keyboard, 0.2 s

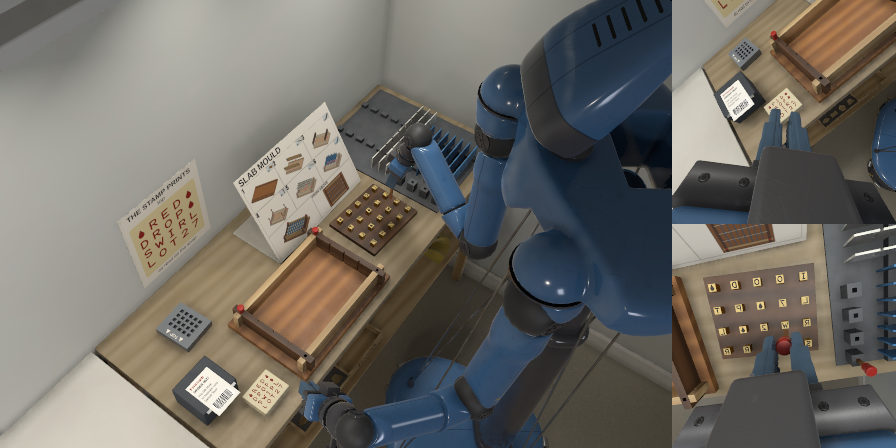R 194 1413 1273, -21 96 16, 59 -1 81, 18. L -42 1338 583, -43 62 66, 88 45 16, 10. Base. Camera 1580, 1 79 62, 100 -2 0

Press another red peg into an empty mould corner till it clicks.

R> a40 r1 s26 x18
